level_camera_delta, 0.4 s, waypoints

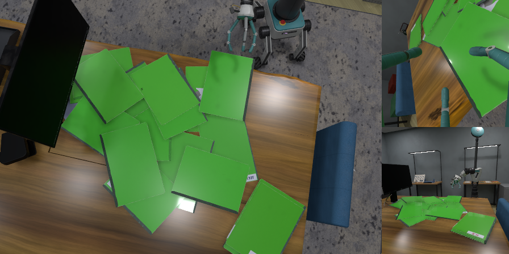R 256 1249 712, -7 46 -89, 4 89 45, 94, tips 0 -53 199, 47 27 199, -47 27 199. Base. Camera 1418, 1 97 25, 100 -1 0

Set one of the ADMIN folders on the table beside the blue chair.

R499500500500500500500t500500500i500501500m500500500 B492568434
